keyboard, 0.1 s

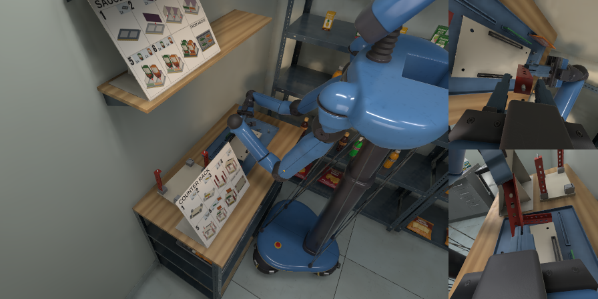R 123 1002 1155, -32 33 -89, -91 15 39, 2. L 96 941 1073, 13 72 68, 18 -69 70, 46. Base. Camera 1984, 2 73 69, 100 -2 0

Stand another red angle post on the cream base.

R> x2 L> d1 f1 w1
